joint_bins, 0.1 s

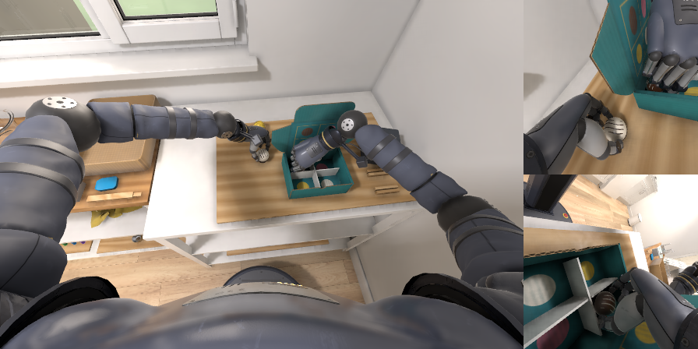R joints 38 38 -49 91 84 -72 -99, 509 -136 52, 38 14 -92, -54 83 -10, 30, tips 15 15 124, 15 76 126, 6 43 69, -10 41 62, -21 41 56. L joints 79 23 -112 82 70 -25 38, 563 -7 47, -13 -16 -98, -78 63 0, 26, tips 15 -17 124, 15 -73 125, 6 -44 73, -10 -41 65, -21 -39 58. Torso joints 784. Base. Camera 118 -1 640, 51 0 -86, -1 -100 0

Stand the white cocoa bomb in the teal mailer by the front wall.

128 128 128 128 128 128 128 76 128 128 128 128 128 128 128 128 128 128 128 129 128 128 129 128 128 128 128 128 128 128 30 128 128 128 128 128 128 128 128 127 128 128 127 129 128 127 128 128 128 128
